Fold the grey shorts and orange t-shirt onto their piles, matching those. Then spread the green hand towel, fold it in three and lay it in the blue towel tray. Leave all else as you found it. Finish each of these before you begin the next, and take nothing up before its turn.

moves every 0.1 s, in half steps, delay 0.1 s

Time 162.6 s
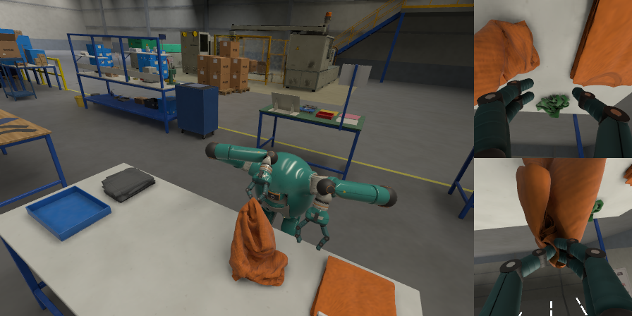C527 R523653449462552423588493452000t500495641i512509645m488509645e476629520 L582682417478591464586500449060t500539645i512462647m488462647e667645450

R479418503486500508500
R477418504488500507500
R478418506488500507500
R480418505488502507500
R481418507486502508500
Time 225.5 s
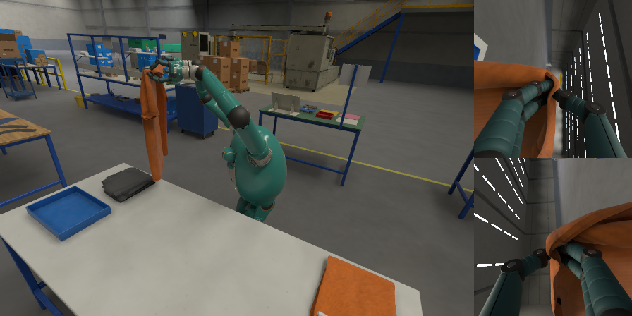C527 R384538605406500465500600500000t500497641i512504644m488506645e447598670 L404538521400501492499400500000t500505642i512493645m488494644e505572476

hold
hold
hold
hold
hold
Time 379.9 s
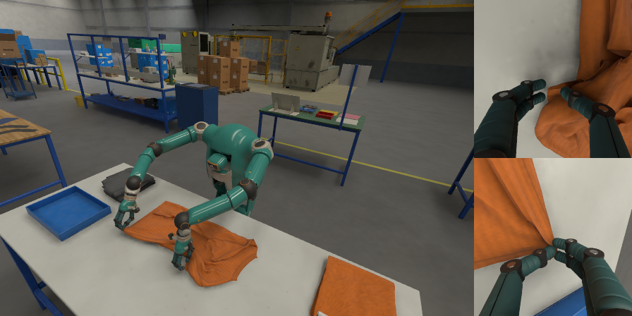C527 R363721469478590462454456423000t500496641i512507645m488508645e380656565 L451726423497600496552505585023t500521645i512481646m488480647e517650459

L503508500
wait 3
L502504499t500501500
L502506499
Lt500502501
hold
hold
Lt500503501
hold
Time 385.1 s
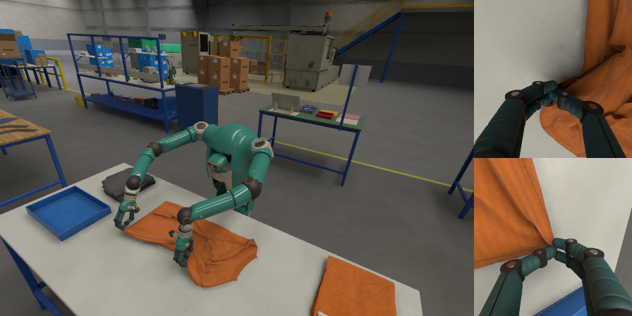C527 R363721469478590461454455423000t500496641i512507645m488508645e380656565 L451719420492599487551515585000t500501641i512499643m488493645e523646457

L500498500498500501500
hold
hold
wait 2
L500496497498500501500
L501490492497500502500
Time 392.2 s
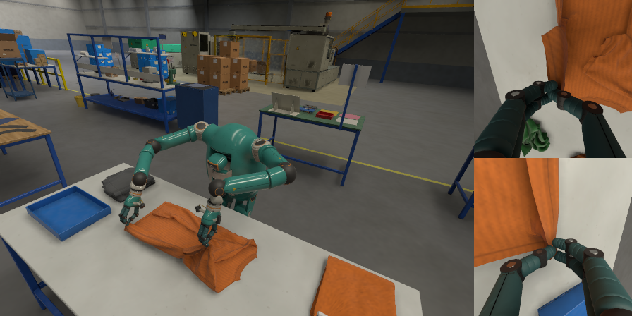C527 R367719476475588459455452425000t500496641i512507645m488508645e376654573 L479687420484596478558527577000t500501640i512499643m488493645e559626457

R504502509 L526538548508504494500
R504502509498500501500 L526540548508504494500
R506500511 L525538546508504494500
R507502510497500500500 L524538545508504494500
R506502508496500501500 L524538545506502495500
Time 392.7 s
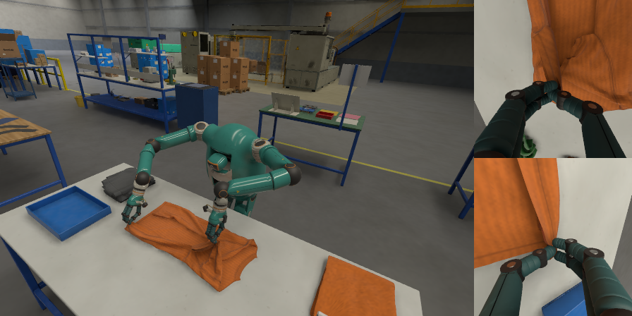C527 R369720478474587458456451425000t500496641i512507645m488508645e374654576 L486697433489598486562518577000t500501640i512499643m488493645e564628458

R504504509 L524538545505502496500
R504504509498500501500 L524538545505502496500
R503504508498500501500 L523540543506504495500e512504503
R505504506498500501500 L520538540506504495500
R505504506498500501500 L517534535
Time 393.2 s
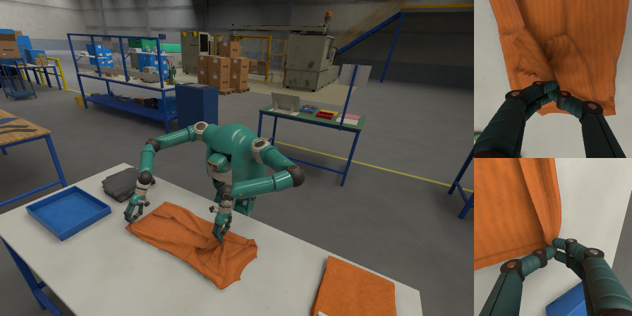C527 R370721480474586456456448426000t500496641i512507645m488508645e373655579 L492707445493599491564511576000t500501640i512499643m488493645e568630459

L515528526503500498500
R502502503498500501500 L510520517
L504510509502502499500
L501504504
hold
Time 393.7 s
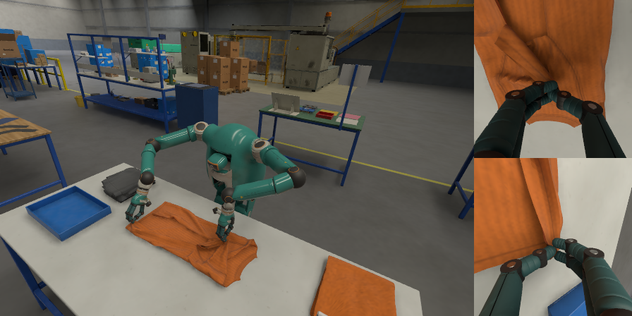C527 R371721481473585455457447427000t500496641i512507645m488508645e373656579 L495713451495600493565508575000t500501640i512499643m488493645e569632459

hold
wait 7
L500504500
R501502502 L501508502
R502504503 L502514503
R502506506498500501500 L501516504
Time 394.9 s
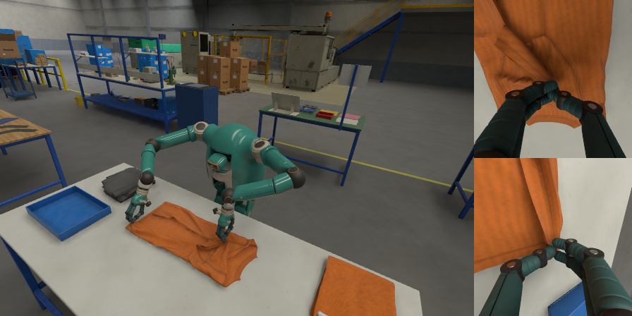C527 R371721481473585455456447427000t500496641i512507645m488508645e373656580 L495714451495600494565508575000t500501640i512499643m488493645e569632459

R502506506 L501520504
R504508505 L501522504500498500500
R502506503 L501520504
R502506503498500501500 L501518504
R502504503 L500514503
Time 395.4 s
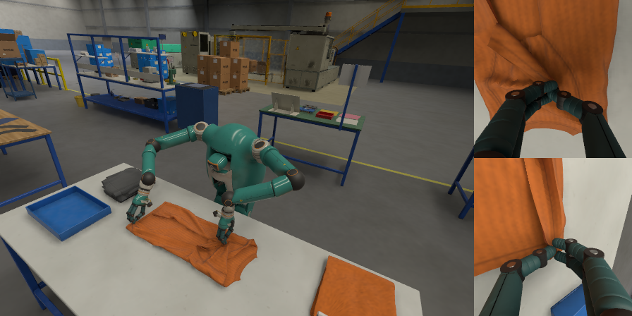C527 R372723483472584454457446427000t500496641i512507645m488508645e373657581 L495719452495600494565508576000t500501640i512499643m488493645e568635459

L500510503
hold
hold
L500500500
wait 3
R501496502t500516490i500485492m500484492 L500500500498500501500t500486491i500511494m500517491
R502492503t500502499i500498498m500497498 L501500502500502503500t500501500i500497500m500503497
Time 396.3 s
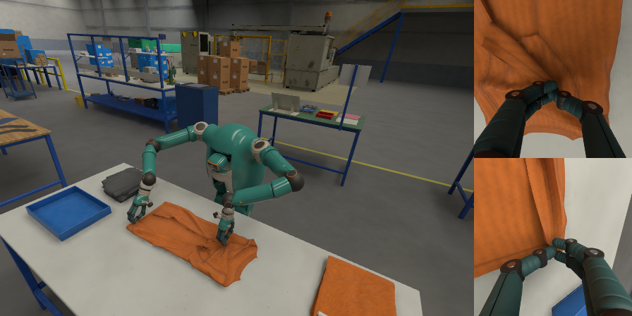C527 R372724483472584454457446428000t500496641i512507645m488508645e373657581 L495721453495600493565508576000t500501640i512499643m488493645e568636459

R502492503499500498500t500485503i500512501m500511501 Lt500518504i500483503m500488500
Rt500480504i500516502m500515502 L500500500500500500500t500523505i500480503m500484501
Rt500479504i500517502m500516502 Lt500525505m500482502
Rt500490502i500509501m500509501 Lt500513502m500490501
Ri500503500m500503500 Lt500504500m500497500
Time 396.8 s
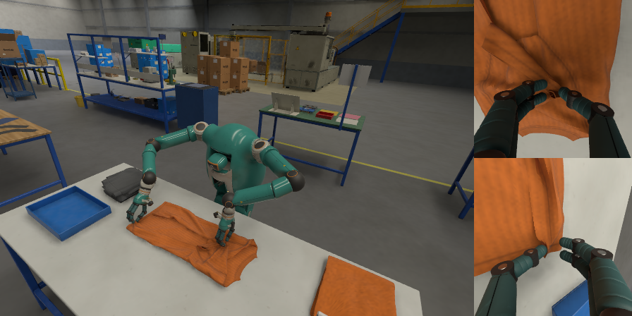C527 R372722484473584453457446428028t500477645i512522646m488522646e373657582 L495721453494600493565509575028t500523645i512480646m488478647e569636459

Lt500499500
Li500499500m500501500
R501498502500498500500 L500494500
R504488505503498500500 L501482502
R503478508504498499500 L501468504
R504468509503496498500 L500454507
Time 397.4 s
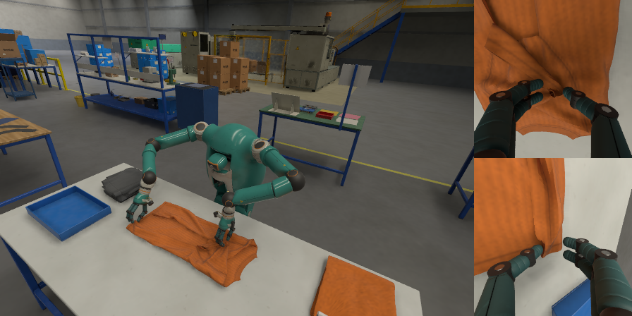C527 R373721484473585454457447427031t500475645i512523646m488523646e372655582 L496719453494600493565509575030t500524645i512477647m488477646e570634459

R506466511506492498500 L500452507502502499500
R502472509510486500500e493468498 L499462508502510499500
R500478503513482500500 L492476513503516500500e500482500
R497482500514480502500 L486482518502520503500
R496484498514478505500 L478482521502524503500
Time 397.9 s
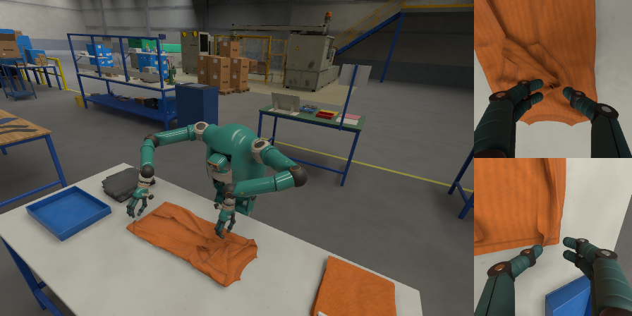C527 R374714486479588458466453418031t500475645i512523646m488523646e371648582 L495709456493600495571509570030t500524645i512477647m488477646e570629460

R496486501514476505500 L473484528504524502500
R497488500514476505500 L464486532504524502500
R494490499514476505500 L456488538504524502500
R494492499514476505500 L449490541502522503500
R493492498512478503500 L442492546502522503500
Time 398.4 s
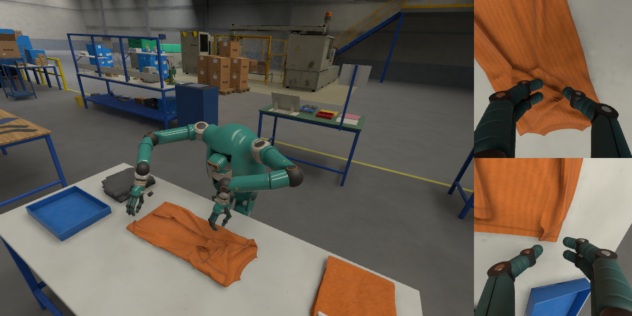C527 R372710486483592466487464408031t500475645i512523646m488523646e371645579 L485705464490600500585508552030t500524645i512477647m488477646e562630457

R492492496512478503500 L436494551504522502500
R492494496514476505500 L429494556504524502500
R492494496514478505500 L428496557502524503500e420508493
R492496496512480503500 L428498554502520503500
R492498496510482503500 L435498549501516502500
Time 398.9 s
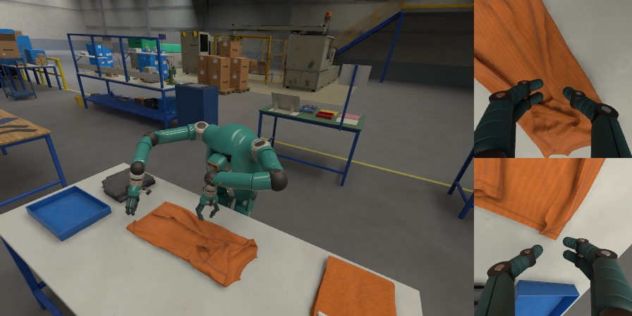C527 R371708486486596474509475404031t500475645i512523646m488523646e373642574 L467703479488599505594510533030t500524645i512477647m488477646e542633455

R495502496507486502500 L450500540503514500500
R495498496504492502500 L466498525501510502500
R498498497 L484500512
hold
hold
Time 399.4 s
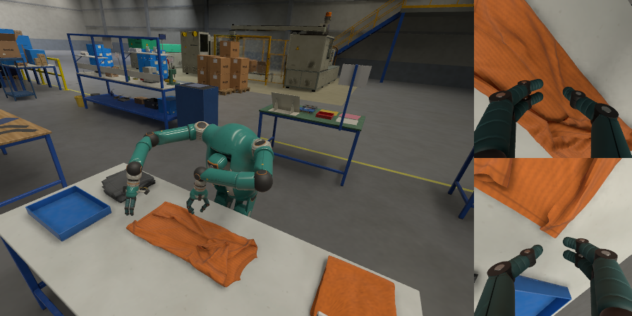C527 R369708485487597477518480404031t500475645i512523646m488523646e374642572 L457703486488599507596510525030t500524645i512477647m488477646e533635455

hold
R504498509503494500500 L499500488500502500500
R512496519504490502500 L498500477500504500500
R516494528506484501500 L496500465499508498500
R522494536507480500500 L495500456498512497500
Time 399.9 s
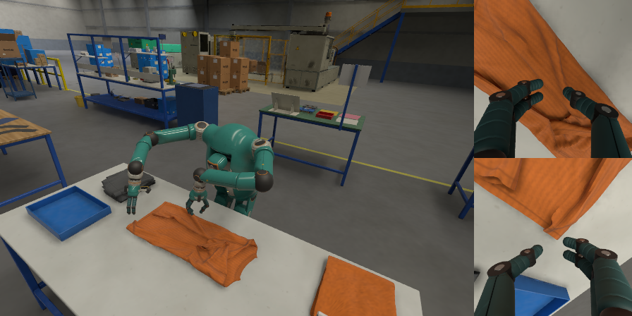C527 R371707488488597479525483405031t500475645i512523646m488523646e373641575 L457703482489599507597509522030t500524645i512477647m488477646e534635455

R527494542508476501500 L491500449496512498500
R529494546510474500500e489482528 L491502444496512498500
R531494547510474500500 L489502443496514498500
R531496547510474500500 L488500444496516495500
R532500549510474500500 L486500445496514495500
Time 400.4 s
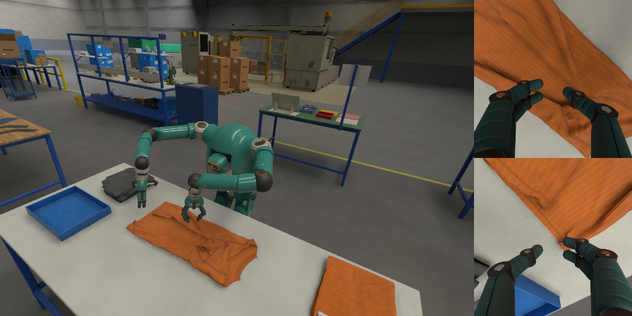C527 R380706501491598485547490412031t500475645i512523646m488523646e370638582 L454703467492600505599507508030t500524645i512477647m488477646e532635455

R531500547510474500500 L483502448496514498500
R532500546510472500500 L483502448494514499500e480496503
R534502545509472498500 L484504449492512499500
R534504545509474496500 L484506452492512499500
R534508545509474496500 L482510453493512498500
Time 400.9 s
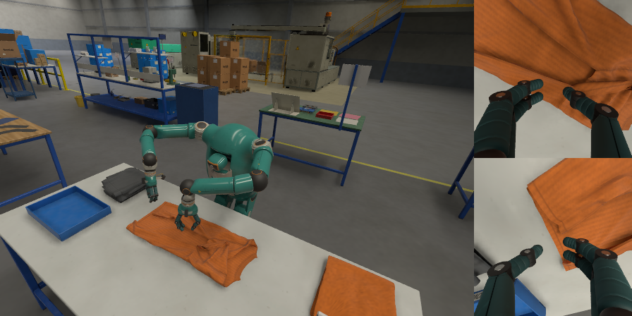C527 R389706514495600491568497426031t500475645i512523646m488523646e368637589 L450704453495600501600506496030t500524645i512477647m488477646e527636456

R535510543510474497500 L481512452493512498500
R535514543509474498500 L482512453492512499500
R535514539508474497500 L483512458492512499500
R531512534508478497500e498496507 L484512462494510499500
R522510526506484498500 L487512472496508498500
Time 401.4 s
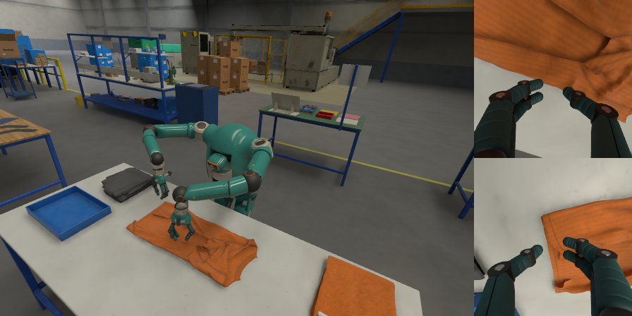C527 R398710525499600498583500444031t500475645i512523646m488523646e367637592 L445707441496600496599503484030t500524645i512477647m488477646e519638458

R516508518504488499500 L490508480497506500500
R508504511 L493502490
R504502505502498499500
hold
hold
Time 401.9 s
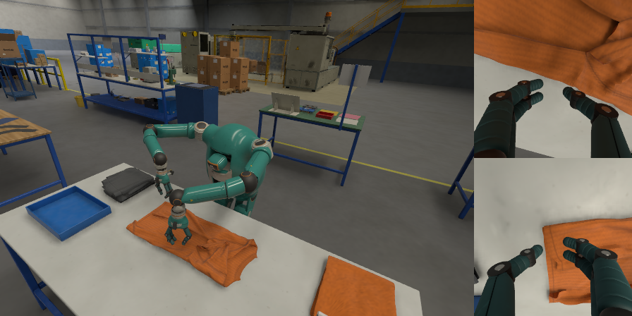C527 R400711528500600501586500449031t500475645i512523646m488523646e367637593 L443708438496600495598503482030t500524645i512477647m488477646e517639458

R502500496
R505500494500498500500 B500499498
R508500491 B500497495
R512500489500498500500 L500500500 B501496493
R515500483500496500500 B502495491
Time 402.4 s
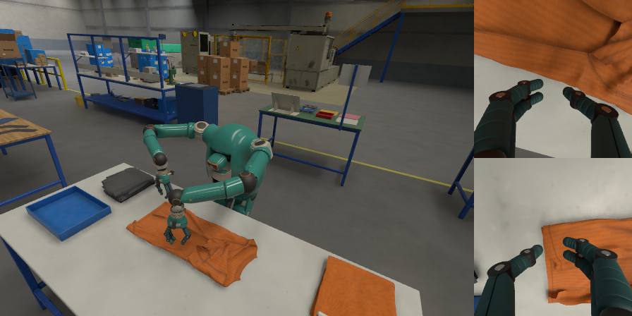C527 R400711528500600501586501449031t500475645i512523646m488523646e367637592 L441708439496600495598503480030t500524645i512477647m488477646e515639458

R520500477500494500500 B502494488
R525500473500494500500 B502493486
R529500472500494500500 B502492484
R531500469500494500500 B502490483
R533500467500492500500 B503489481
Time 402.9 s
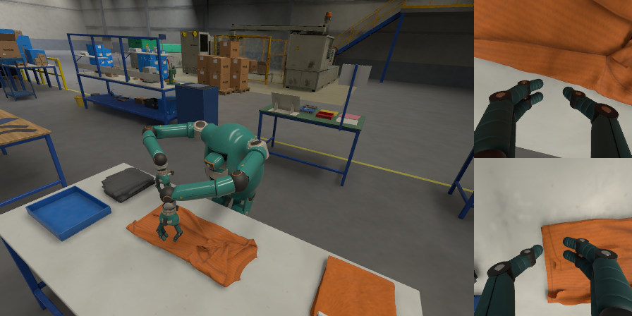C527 R401711527500600501586501449031t500475645i512523646m488523646e366639591 L429708444496600495597503475030t500524645i512477647m488477646e504639459

R535500464497492500500 B503489480
R539500463497492500500 B503489478
R541500459500492500500 B503488478
R543500459500490500500 B504488477
R541500459500490500500e522500445 B504487477
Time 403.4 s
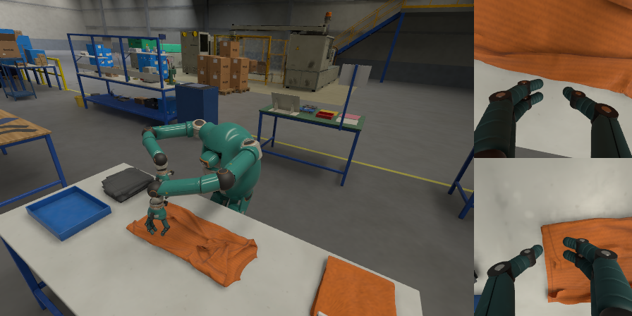C527 R401711527500600500586500449031t500475645i512523646m488523646e365642591 L412708453495600496594503467030t500524645i512477647m488477646e489639462

R541500459500490500500e522498449 B503487476
R543500458500490500500 B503487476
R544500461500490500500 B503488477
R541500462500492500500 B503488478
R538500461500492500500 B503489479
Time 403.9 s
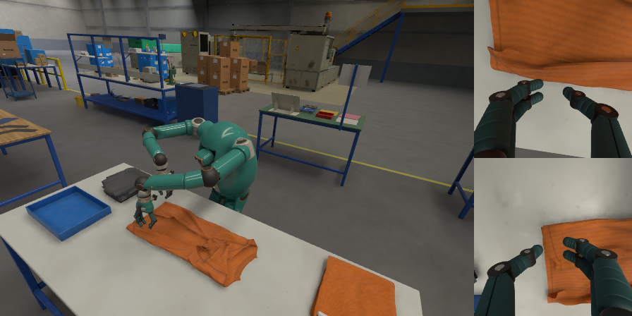C527 R401711527500600501586501449031t500475645i512523646m488523646e366642592 L395709464495600496591503459030t500524645i512477647m488477646e472639467

R536500462498492499500 B503489480
R535500466498492499500 B503490481
R532500469500492500500 B503490482
R528500473500494500500 B502491484
R525500476500496500500 B502493486
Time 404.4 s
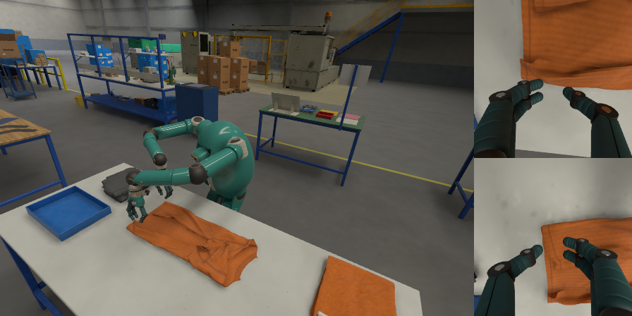C527 R400711527500600501586500449031t500475645i512523646m488523646e367644593 L382708474495600496588503453030t500524645i512477647m488477646e459639471

R521498481499496502500 B502494488
R517500483499496502500 B501495491
R513502487500496500500 B501496493
R510500492 B501497495
hold
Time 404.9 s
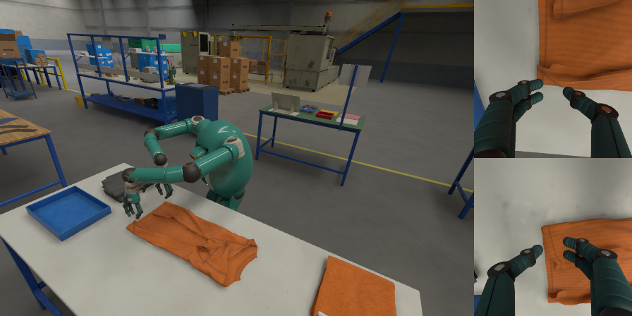C527 R400711527500600500586501449031t500475645i512523646m488523646e368644594 L376708479495600497586503450030t500524645i512477647m488477646e453639474

R501500498
R501500498
hold
hold
hold
R503504499 L497504498
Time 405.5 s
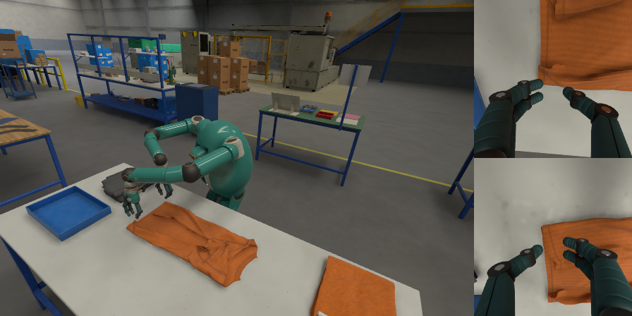C527 R400711527500600500586501449031t500475645i512523646m488523646e368644593 L376708479495600497586503450030t500524645i512477647m488477646e453639474

R504506501498500499500 L494510498
R507512500499500497500 L489518498503502499500
R509516501499502497500 L488522497
R510520499498502496500 L486526496504500501500
R510522499 L488528497506502499500
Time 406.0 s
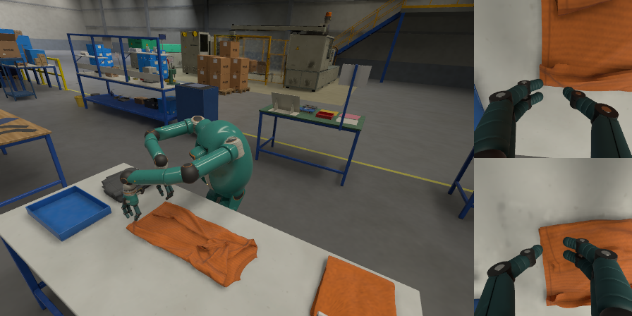C527 R402714527501600500586499449031t500475645i512523646m488523646e368647594 L373712479495600498586504449030t500524645i512477647m488477646e450643476

R507524500498500496500 L491530496
R504526501498500496500 L492530497503502499500
R500526500 L497530498503500499500
R500526500498500499500 L500530500503500499500
R500528500 L500528500
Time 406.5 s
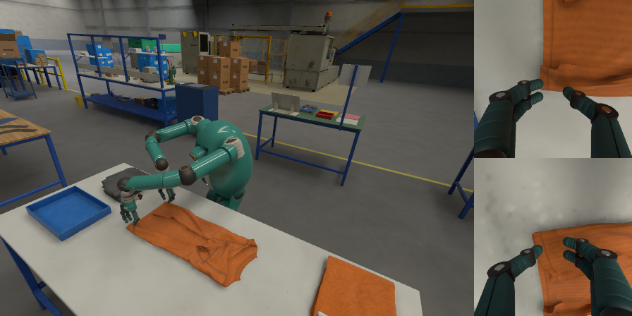C527 R404720527504600498586495449031t500475645i512523646m488523646e369651594 L371721478496600502586505448030t500524645i512477647m488477646e447648479

R500526500 L500526500
R500520500 L500520500
R500516500 L500516500
hold
L500502500
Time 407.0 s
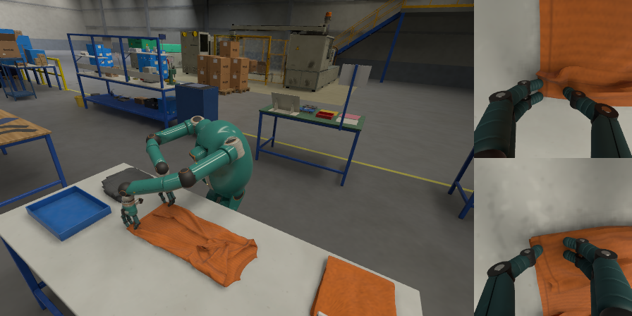C527 R404726527504600497586495449031t500475645i512523646m488523646e369654595 L371726478496600503586505448030t500524645i512477647m488477646e447651480

hold
hold
R500502500 L500502500
R503504499 L501504498
R503506499 L501506498
R500506500
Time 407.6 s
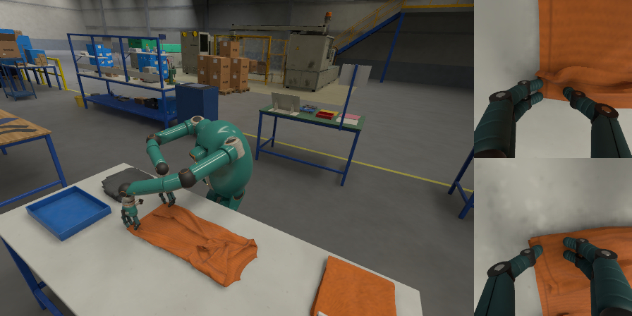C527 R404727527504600497586495449031t500475645i512523646m488523646e369655594 L371727478496600503586505448030t500524645i512477646m488477646e447652480

R500506500 L500506500
R500506500
R500506500
L498506499
hold
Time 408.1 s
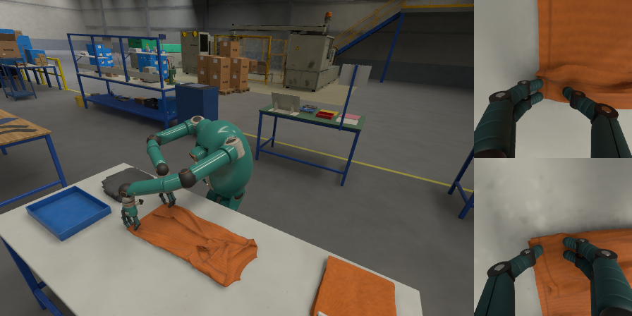C527 R404728527504600497586495449031t500476645i512523646m488523646e370655594 L371727478496600502586505448030t500524645i512477646m488477646e446652481

Lt500501501
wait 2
Rt500500501
R500504500499502497500i500499501 L500506500498500499500
R500506500 L500508500497500493500
R500508500 L498508499496500492500i500500501
R500506500 L500506500t500502501
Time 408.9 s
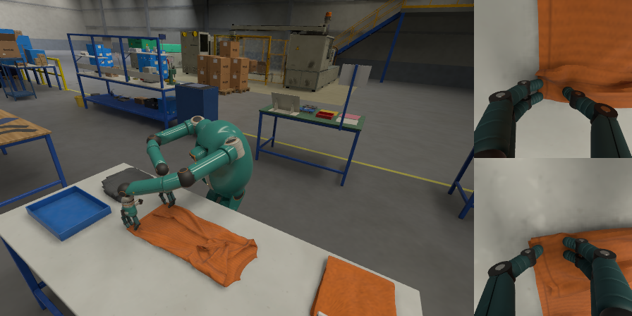C527 R404728527505600497585495448030t500476646i512523647m488523646e370655595 L371727478499600501586501448030t500524646i512477646m488477646e444652483

R500506500499500497500t500504499i500496499m500498500 Lt500497499i500502500m500502500
R500504500498500496500t500510497i500492497m500493498 L501506498502500501500t500488496i500507498m500508498
R500504500498500496500t500519493i500485495m500486496 L501506498501500503500t500479492i500514495m500515495
R500504500498500496500t500526488i500479492m500479493 L501504498502500504500t500472487i500521492m500522492
R500502500498500496500t500524488i500480492m500480492 L501502498502500504500t500476487i500520492m500520492
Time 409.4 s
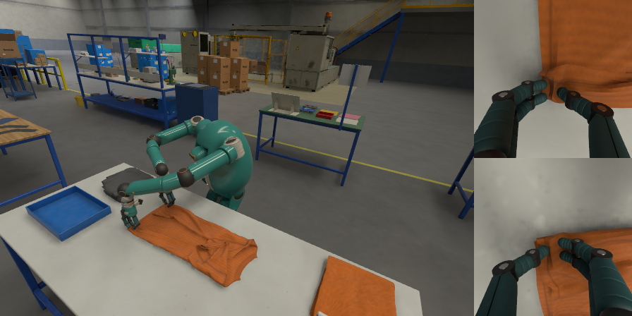C527 R404728527507600496585492448000t500493639i512510643m488511643e369656596 L371728478498600501586503448000t500506639i512489643m488490643e445652482

R500502500498500496500t500514493i500486495m500486495 L501502498502500504500t500485493i500514495m500513495
R500502500498500496500t500511495m500489496 L500502500502500504500m500513495
R500504500498500496500t500509496i500488496m500491497 L500504500502500504500
R500506500498500496500t500515493i500484494m500487495 L500506500t500483491i500516494m500516494
R500506500498500496500i500484493m500486494 L500506500502500504500t500482490i500517493m500517493
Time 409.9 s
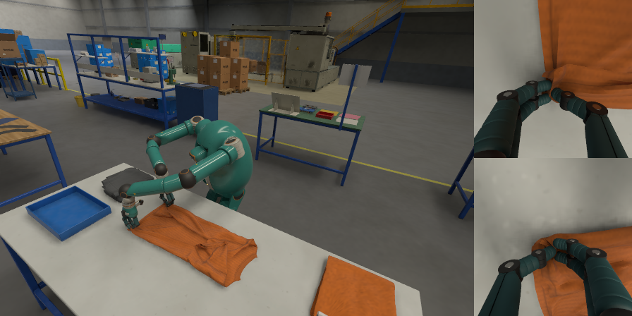C527 R404729527510599494585488448000t500496640i512508644m488508643e368657597 L371728478494600503586506449000t500506640i512490643m488491644e447652480

R500506500498500496500t500517491i500483492m500485493 Lm500517492
R500508500498500496500t500518490i500481491m500484492 L501506498502500504500t500481489i500518492m500518492
R500506500498500496500 L501508498502500504500
R500506500 L501508498502500504500t500480489
R500506500499500497500m500483492 Lm500518491
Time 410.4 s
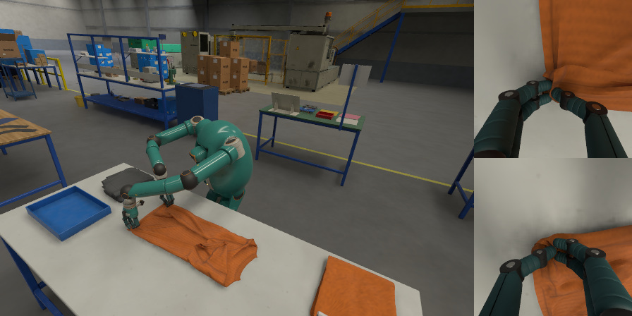C527 R404729527513599492584484448000t500496640i512508644m488508644e368658599 L371728478490599505585511449000t500506641i512491644m488491645e449653478

Rt500518489 L500506500t500480488
L500506500t500480488
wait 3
R501502498 L501502498
R501496498501500503500 L501496498499502497500
R504488498502500504500 L504490498498500496500i500519491
